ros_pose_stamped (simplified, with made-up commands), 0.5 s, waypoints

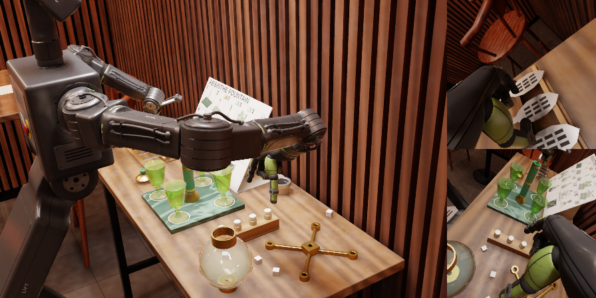R 395 -333 221, -26 2 -97, 5 100 0, 72, tips 15 -12 123, 15 106 123, 6 43 74, -10 40 66, -21 40 59. L 428 501 47, -1 0 -100, -1 -100 0, 28, tips 16 -17 106, 16 -77 108, 6 -43 74, -10 -40 66, -21 -39 59. Base. Camera -186 -1270 858, 42 80 -43, 87 -49 -7
right_pose: {position: {x: 0.3953, y: -0.3333, z: 0.2206}, orientation: {x: -0.026, y: -0.991, z: -0.005, w: 0.130}}
right_gripper: {position: 0.0716}
right_thumb: {thumb_x: 0.0149, thumb_y: -0.0121, thumb_z: 0.1228}
right_index: {index_x: 0.0152, index_y: 0.1055, index_z: 0.1234}
right_middle: {middle_x: 0.0058, middle_y: 0.0435, middle_z: 0.0744}
right_ring: {ring_x: -0.0102, ring_y: 0.0402, ring_z: 0.0659}
right_little: {little_x: -0.0214, little_y: 0.0395, little_z: 0.0591}
left_pose: {position: {x: 0.4281, y: 0.5006, z: 0.0466}, orientation: {x: 1.000, y: -0.005, z: -0.003, w: 0.002}}
left_gripper: {position: 0.0278}
left_thumb: {thumb_x: 0.0163, thumb_y: -0.0172, thumb_z: 0.1065}
left_index: {index_x: 0.0161, index_y: -0.0766, index_z: 0.1075}
left_middle: {middle_x: 0.0060, middle_y: -0.0435, middle_z: 0.0742}
left_ring: {ring_x: -0.0097, ring_y: -0.0404, ring_z: 0.0661}
left_little: {little_x: -0.0214, little_y: -0.0389, little_z: 0.0594}
base: {forward: 0.0000, left: 0.0000, turn_left: 0.000}

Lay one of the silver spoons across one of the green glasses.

right_pose: {position: {x: 0.3952, y: -0.3331, z: 0.2206}, orientation: {x: -0.026, y: -0.991, z: -0.005, w: 0.130}}
right_thumb: {thumb_x: 0.0150, thumb_y: -0.0114, thumb_z: 0.1232}
right_index: {index_x: 0.0159, index_y: 0.1051, index_z: 0.1238}
right_middle: {middle_x: 0.0058, middle_y: 0.0430, middle_z: 0.0751}
right_ring: {ring_x: -0.0103, ring_y: 0.0402, ring_z: 0.0657}
right_little: {little_x: -0.0210, little_y: 0.0395, little_z: 0.0591}
left_pose: {position: {x: 0.4283, y: 0.4985, z: 0.0465}, orientation: {x: 1.000, y: -0.005, z: -0.003, w: 0.002}}
left_thumb: {thumb_x: 0.0164, thumb_y: -0.0169, thumb_z: 0.1063}
left_index: {index_x: 0.0161, index_y: -0.0772, index_z: 0.1070}
left_middle: {middle_x: 0.0060, middle_y: -0.0436, middle_z: 0.0740}
left_ring: {ring_x: -0.0098, ring_y: -0.0405, ring_z: 0.0657}
left_little: {little_x: -0.0212, little_y: -0.0389, little_z: 0.0594}
base: {forward: -0.0002, left: -0.0001, turn_left: 0.000}
